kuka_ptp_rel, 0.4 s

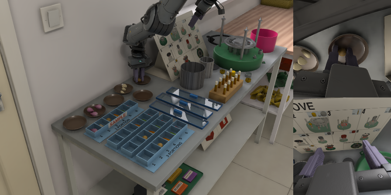R joints 5 64 -40 133 -53 -64 110, 349 -277 255, 48 -7 -87, 8 -99 12, 94. L joints 30 0 -42 42 -41 -59 45, 468 50 19, -1 0 -100, -50 -87 0, 21. Torso joints 628. Base. Camera -356 1075 739, 51 -67 -53, -80 -60 0

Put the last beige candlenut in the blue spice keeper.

L: PTP_REL {A1 -0.49, A2 0.50, A3 0.77, A4 2.09, A5 -1.41, A6 -1.40, A7 1.01}
L: GRIP(18.9)
